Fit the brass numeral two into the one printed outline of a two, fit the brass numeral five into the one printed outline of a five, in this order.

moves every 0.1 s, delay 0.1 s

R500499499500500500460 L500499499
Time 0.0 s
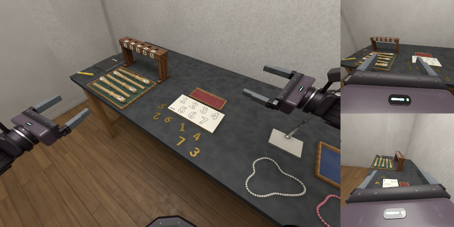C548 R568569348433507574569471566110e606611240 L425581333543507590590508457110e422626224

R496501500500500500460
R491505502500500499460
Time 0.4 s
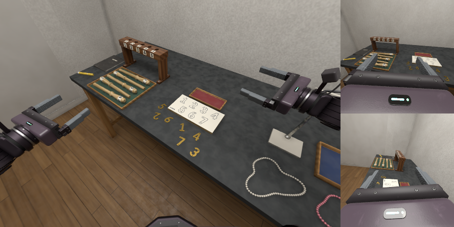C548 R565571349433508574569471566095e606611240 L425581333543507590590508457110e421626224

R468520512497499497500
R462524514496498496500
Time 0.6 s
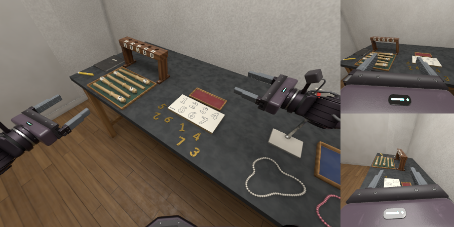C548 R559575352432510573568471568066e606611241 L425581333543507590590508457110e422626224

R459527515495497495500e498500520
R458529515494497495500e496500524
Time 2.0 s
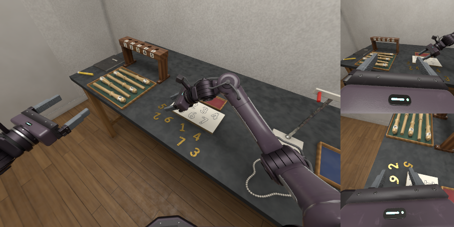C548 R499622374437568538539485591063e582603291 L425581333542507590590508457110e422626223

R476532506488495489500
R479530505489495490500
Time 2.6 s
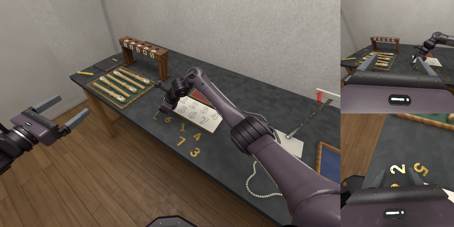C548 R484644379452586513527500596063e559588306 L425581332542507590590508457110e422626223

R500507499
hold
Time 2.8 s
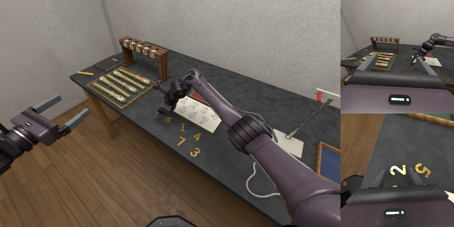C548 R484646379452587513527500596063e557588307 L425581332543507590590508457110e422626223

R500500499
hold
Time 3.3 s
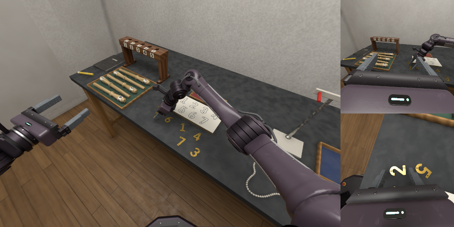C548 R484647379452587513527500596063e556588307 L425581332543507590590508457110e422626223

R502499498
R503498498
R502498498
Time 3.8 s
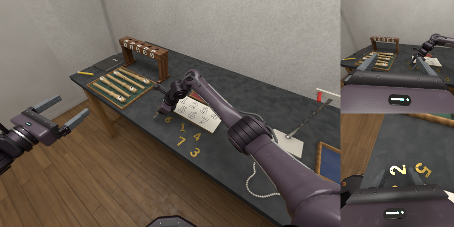C548 R484646379452587513527500596063e557588307 L425581332543507590590508457110e422626223

R500500499
R498501500
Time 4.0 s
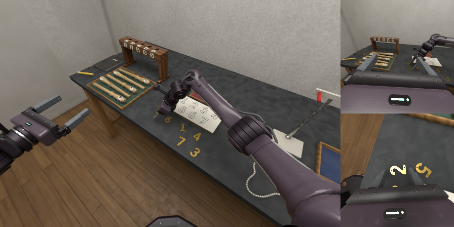C548 R484646379452587513527500596063e557588306 L425581332543507590590508457110e422626223

R496502500
R494504501
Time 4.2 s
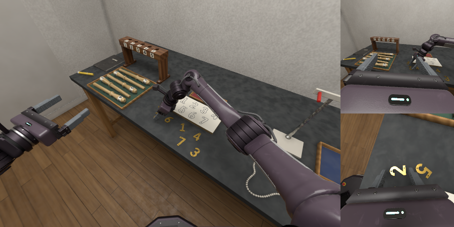C548 R483647379452587513527500596063e556588307 L425581332543507590590508457110e422626223

R496506501
R498506500
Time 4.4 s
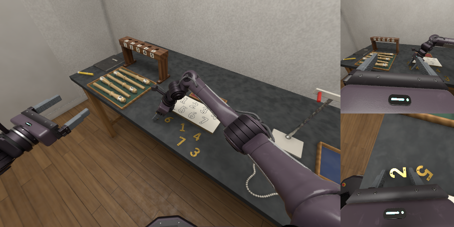C548 R482648379452587513527500596063e554587307 L425581332543507590590508457110e422626223

R499505499
R500503498
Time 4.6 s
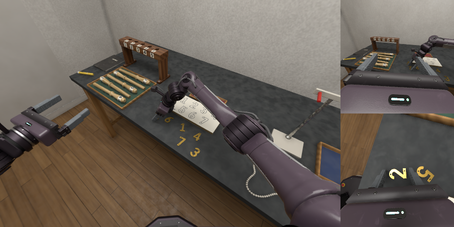C548 R481650380452587513527500596063e553587307 L425581332543507590590508457110e422626223

hold
hold
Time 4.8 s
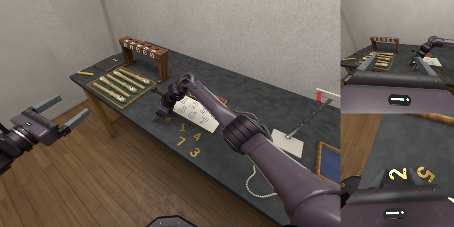C548 R481650380452587513527500596063e553587307 L425581332543507590590508457110e422626223

hold
R502500498500500500483
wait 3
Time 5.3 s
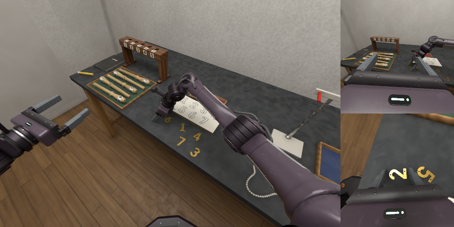C548 R481650380452587514527500596063e553588307 L425581332543507590590508457110e422626223

R501500499
hold
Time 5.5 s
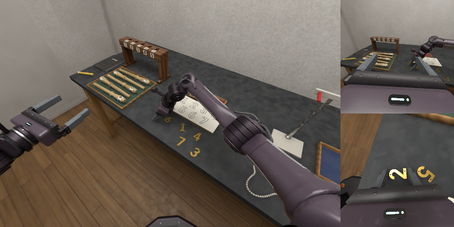C548 R481650380452587513527500596049e553588307 L425581332543507590590508457110e422626223

hold
hold
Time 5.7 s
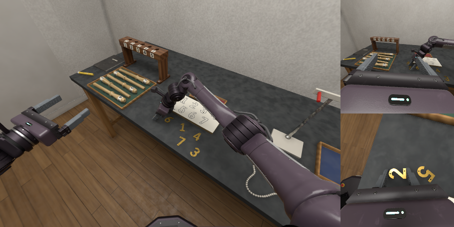C548 R481650380452587513527500596049e553587307 L425581333543507590590508457110e422626223

R501495498
R500491498500501500500
R500490498500505501500
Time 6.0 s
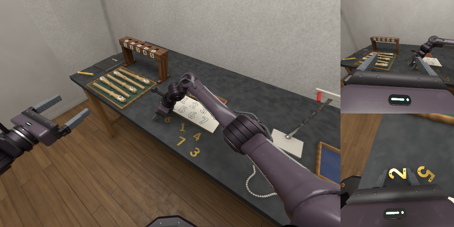C548 R481650380452587513527500596049e553587307 L425581333543507590590508457110e422626223

R500491497500509501500
R501493497500513500500e505515492
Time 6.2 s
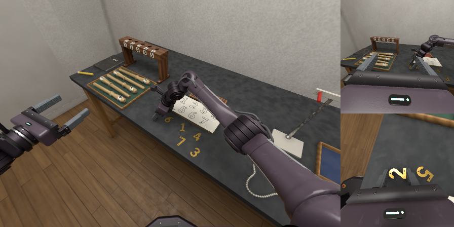C548 R481648379452587515530500595049e555588306 L425581332543507590590508457110e422626223

R501494498501516500500e504516491
R500495498500517500500
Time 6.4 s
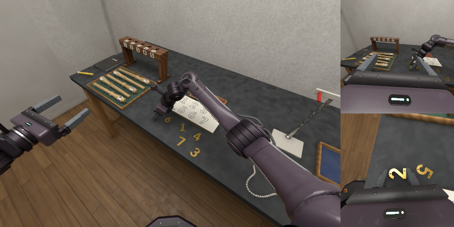C548 R481646379454587519539500592049e556592305 L425581332543507590590508457110e422626223

R500495497500517500500
R500496497500518500500
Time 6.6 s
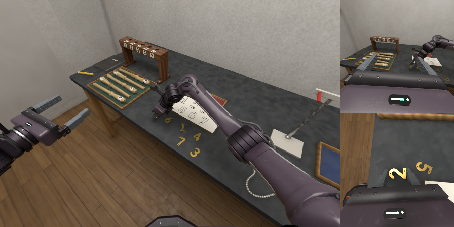C548 R481646379457587525551500586049e557595303 L425581332543507590590508457110e422626223

R501497497500518500500
R501497498501517500500
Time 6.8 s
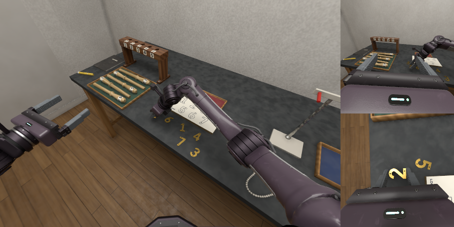C548 R481645378461587531562500578049e558597301 L425581332543507590590508457110e422626223

R501498497501517500500
R501498496500517500500
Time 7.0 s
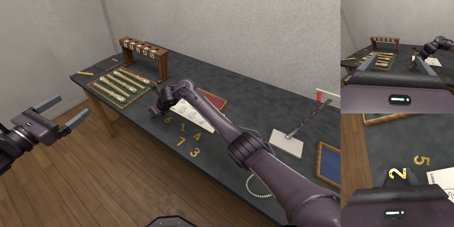C548 R481645378465587536572500569049e558599300 L425581332543507590590508457110e422626223

R501498497500517500500
R501498497500518500500
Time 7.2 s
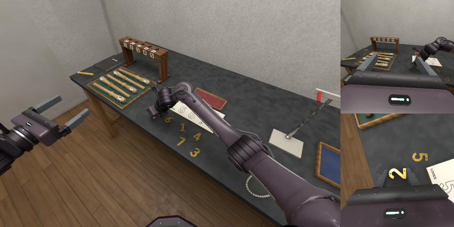C548 R481644377470587540581500559049e558601298 L425581332543507590590508457110e422626223

R501499496500518500500e490507494
R501499496500517500500
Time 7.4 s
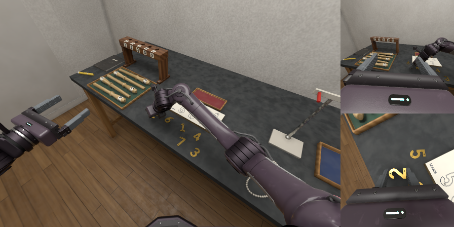C548 R481644377476587544588500547049e556602297 L425581332543507590590508457110e422626223

R501500496500517500500
R501499496500518500500
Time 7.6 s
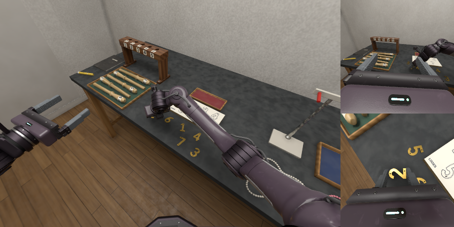C548 R481644376482587546594500535049e554604296 L425581333543507590590508457110e422626223

R502499496500518500500
R501500496501517500500
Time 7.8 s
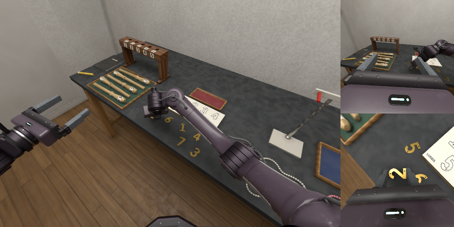C548 R481644376489587548598500521049e552605295 L425581333543507590590508457110e422626223

R501500496501517500500
R502500495500518500500
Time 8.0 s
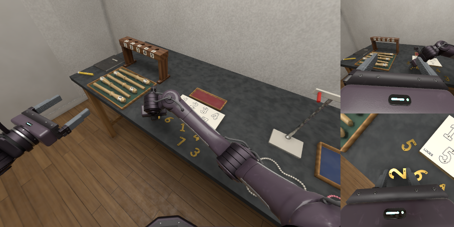C548 R481644375495587550600501508049e550605295 L425581333543507590590508457110e422626223

R502501495500518500500
R502502495500517500500
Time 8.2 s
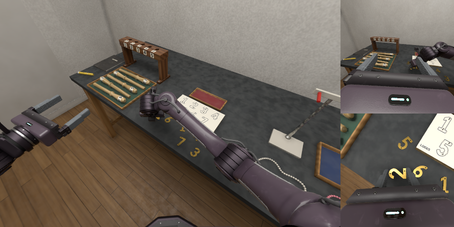C548 R481644375501587550600501498049e548605294 L425581333543507590590508457110e422626223

R501501495500517500500
R501502495500517500500
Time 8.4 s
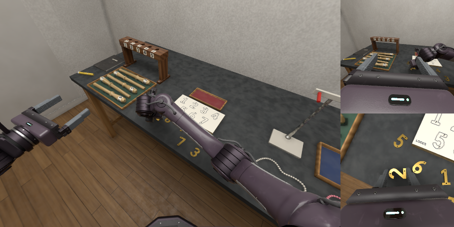C548 R481645373509587549598501481049e546605294 L425581333543507590590508457110e423626223

R501502495500517500500
R502503495500516500500
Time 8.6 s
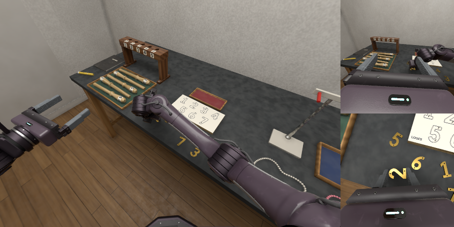C548 R481646372515587547595501468049e543605294 L425581333543507590590508457110e423626223

R502503496500513500500
R501504496500510499500
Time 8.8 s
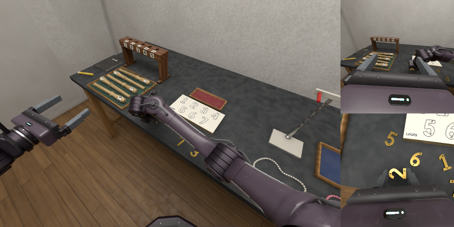C548 R481647372520587545591500459049e541604294 L425581333543507590590508457110e423626223

R501504497501508499500
R501506498501505500500
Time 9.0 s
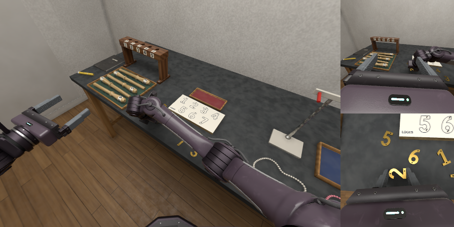C548 R482648371526587543586500449049e539603294 L425581333543507590590508457110e423626223

R501507498500501501509
R500504498
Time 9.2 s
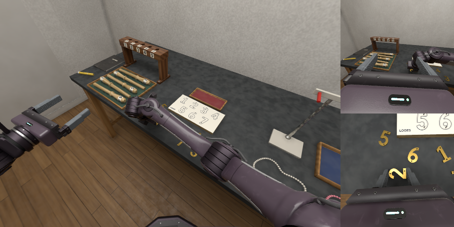C548 R482649371528586542584500445049e538602294 L425581333543507590590508457110e423626223

hold
R501499499500500500500
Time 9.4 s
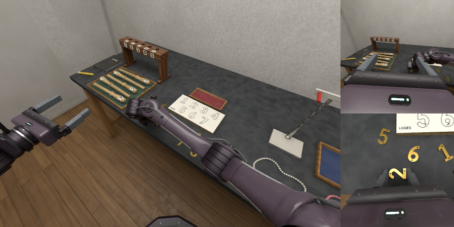C548 R482651371527587542584500445050e538603294 L425581333543507590590508457110e423626223

R501499499
hold
hold
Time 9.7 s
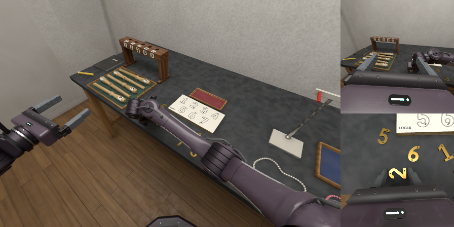C548 R482651370527587542584500445058e538603294 L425581333543507590590508457110e423626223

R501494499
R501490499
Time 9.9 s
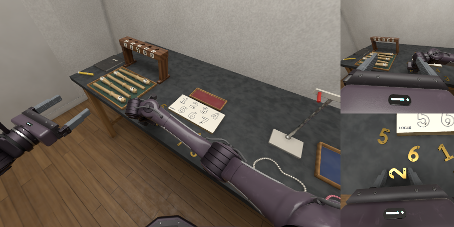C548 R482650370527587542584500445058e538603294 L425581333543507590590508457110e423626223

R501489499499496500500
R501490500499492500500
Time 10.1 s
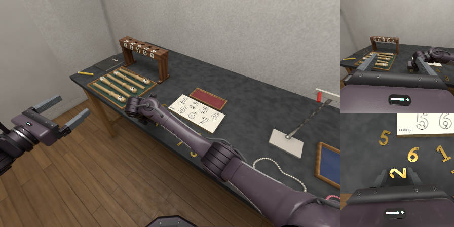C548 R481648370527587542584500446058e538603294 L425581333543507590590508457110e423626223

R501493500498489499500
R501495500497486499484
